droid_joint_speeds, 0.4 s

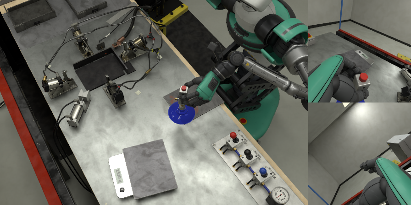R joints 96 37 -19 126 46 -85 112, 504 -107 439, 55 83 -12, 83 -52 20, 96, tips 15 -12 123, 21 106 124, 4 106 125, -13 107 122, -28 104 102. L joints 125 70 -83 123 59 -72 121, 603 207 199, 56 -53 -63, -69 -72 0, 24, tips 15 -22 124, 20 -61 126, 3 -61 125, -13 -61 121, -27 -57 109. Torso joints 118. Camera 1019 755 1200, -26 -48 -84, -86 52 -3

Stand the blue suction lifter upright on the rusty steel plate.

[0.00, 0.00, 0.00, 0.00, 0.00, 0.00, 0.00, 0.00, 0.000, 0.000, 0.000, 0.000, 0.000, 0.000, 0.000, 0.000, 0.000, 0.000, 0.000, 0.000, 0.000, 0.000, 0.000, -0.05, 0.38, 0.18, 0.39, 0.56, 0.40, -0.57, 0.90, 0.000, 0.000, 0.000, 0.000, 0.000, 0.000, 0.000, 0.000, 0.000, 0.000, 0.000, 0.000, 0.000, 0.000, 0.000, 0.000]
